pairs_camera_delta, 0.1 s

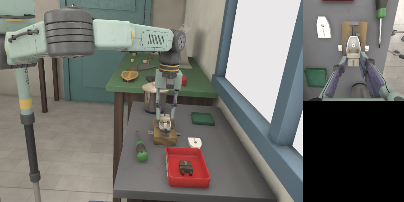R 48 41 898, -6 94 35, -100 -6 -3, 34. Base. Camera 1123, 6 -94 -35

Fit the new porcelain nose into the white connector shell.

position x=+0 y=+4 z=+1 grip=-5 | base forward=+0 left=+0 turn_left=+0.0
